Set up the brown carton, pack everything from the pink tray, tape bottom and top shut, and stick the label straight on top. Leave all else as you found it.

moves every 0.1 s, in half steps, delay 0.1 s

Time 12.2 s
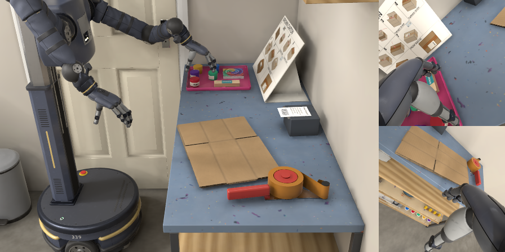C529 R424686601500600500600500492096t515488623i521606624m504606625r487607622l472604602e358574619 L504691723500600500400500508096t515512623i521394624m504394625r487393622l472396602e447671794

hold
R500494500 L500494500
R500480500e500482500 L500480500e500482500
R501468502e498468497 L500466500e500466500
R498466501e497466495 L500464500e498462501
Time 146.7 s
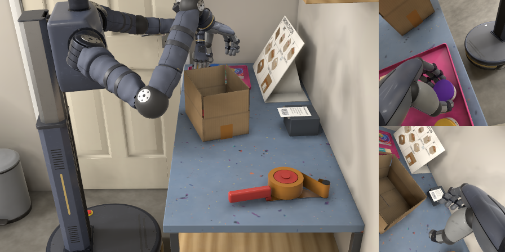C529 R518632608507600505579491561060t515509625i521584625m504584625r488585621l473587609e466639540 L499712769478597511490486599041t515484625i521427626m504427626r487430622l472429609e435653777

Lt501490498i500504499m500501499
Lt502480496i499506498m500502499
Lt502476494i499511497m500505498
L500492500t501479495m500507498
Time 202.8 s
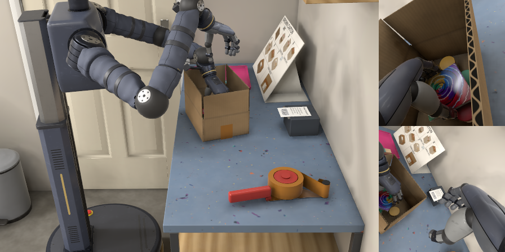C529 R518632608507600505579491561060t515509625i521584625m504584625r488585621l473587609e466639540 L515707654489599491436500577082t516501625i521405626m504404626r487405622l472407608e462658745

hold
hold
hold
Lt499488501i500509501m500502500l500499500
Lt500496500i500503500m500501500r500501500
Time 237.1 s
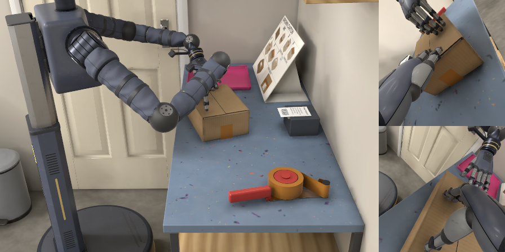C529 R503692644488599495474502596096t515488623i521606624m504605626r487607622l472604602e472666565 L507705700515597483473521594030t556396574i527356596m504346601r483357600l460376585e425656762

R508508497t500513501i500492501m499492500r500491500l500494503 L502518496
R506488498t500517501i500488501m500489500r500488500l500491505 Li500502502m504507508r500499497
R514472499492514495500i500487501r500489500 Li500503503r500499500
R526466500493536482500t499512500i500489500m502489500r500489500l500494503 Lr500500502
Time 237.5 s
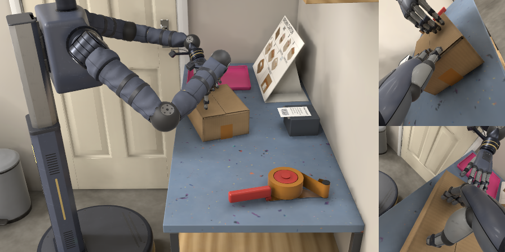C529 R505689644489599492478505597077t516503624i521594625m503596626r487596622l472596606e473664565 L508705701515597482474521594031t556396574i528355594m506345600r482354595l460376585e425656762

R534472496492552474500t499513500i500489500m501488500r500489500l500492503
R537476491496556472500t500508500i500490500m500488500r500489500l500491502 Li498503504m502508509
R541480487500554472500t500506500i500490500m500488500r500489500l500490501 Lm503508509
R543482481502554474500t500503500i500496500m500495500r500495500l500495500 Li499503504m503508509
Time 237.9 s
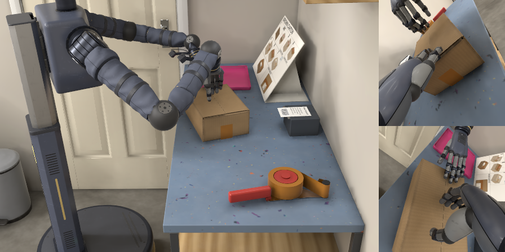C529 R513683642506599490519508598053t515514624i521581626m504582626r488583622l472586609e471661559 L507705701515597482474521594031t556396574i527355595m505346601r482355597l460376585e425656762

R544482473504556474500i500496500m500495500r500495500l500495500 Li498505506
R544484465508556473500t500505500i500497500m500499500l500496500 Lm502509509
R543486457510556475500t500501500i500498500m500498500
R545486451512556477500t501504499i500497499m500498499
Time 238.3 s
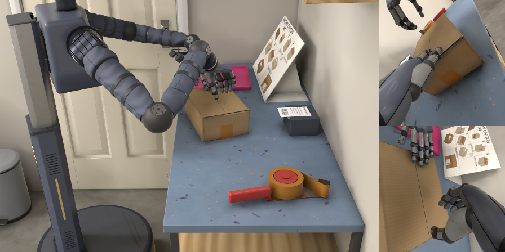C529 R523679635520597490558496582045t515518624i521577626m504578626r488578622l472580609e466660553 L507705700515597482474521594030t556396574i527356596m505346602r482355597l460376585e425656762

R546488443514556477500t500498500i500501500m500499500 Li499505505
R544490437517554479500
R543492427519554481500
R540494421523556480500t500499500 Li499504505
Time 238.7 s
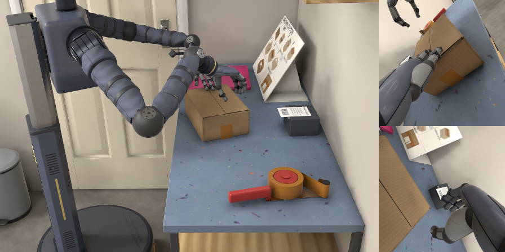C529 R531676624531595492581479555046t515517624i521577626m504577626r488578622l472580609e461660548 L507705700515597482474522594029t556396574i527357597m504347602r482355597l460376585e425656762

R538496413523556482500
R537498405525554486500
R535502397525554488500
R530506390527556490500 Li499504504
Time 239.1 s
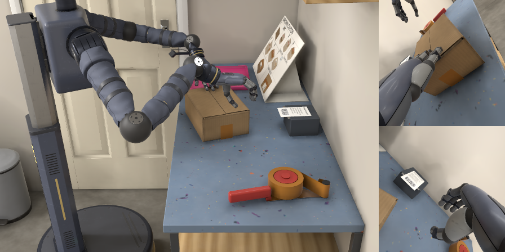C529 R540674603540592495592461508046t515516624i521578626m504577626r488578622l472580609e450661541 L507705700515597482474522594029t556396574i527356597m504347602r482355597l460376585e425656762

R528508386530556494500
R526510380530554496500
R519514378528554500500 Li499504505
R515520375528556504500
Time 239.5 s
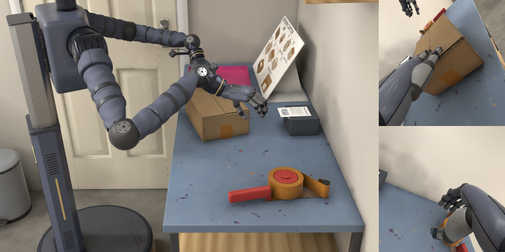C529 R545675581542591499586460468046t515516624i521578626m504577626r488578622l472580609e444665540 L507705700515597482474522594029t556396574i527356597m504347602r482355597l460376585e425656762

R513524375529556508500 Lm502508509
R509530377529554512500
R504534381527554516500e515502509 Li499505505
R502540388524554520500e528492506 Lm502508508
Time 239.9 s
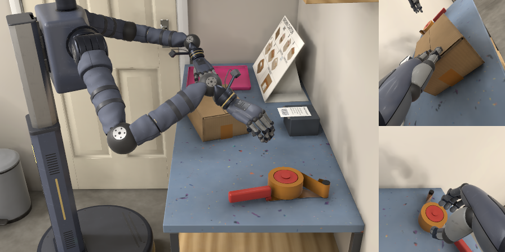C529 R547681551535594503563479426046t515516624i521578626m504577626r488578622l472580609e443670543 L507705700515597482474522594030t556396574i527356597m504346602r482355598l460376585e425656762

R501548402518554527500e541488511 Lm502507507
R500554418514554531500e553484516 Li499504504
R502560438508550533500 Lm503508508
R503564460503544536500 Lm503508508
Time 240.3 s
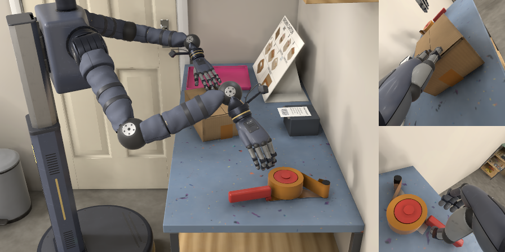C529 R546692533516599503532498405046t515516624i521578626m504577626r488578622l472580609e453667547 L507705700515597482474522594029t556396574i526356597m504346602r482355598l460376585e425656762

R505550480498532528500
R504524494497516514500
hold
hold
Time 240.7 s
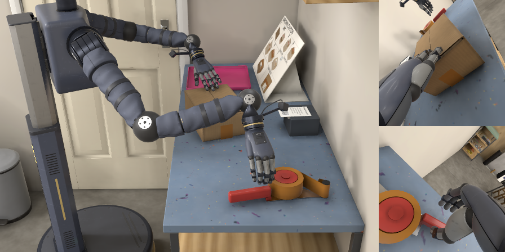C529 R546698530503600500517500401046t515516624i521578626m504577626r488578622l472580609e460666552 L508705700515597482474522594029t556396574i527356597m505347602r482355598l460376585e425656762

Lm502508509
hold
hold
R506506500
R508506499 Lm502508508
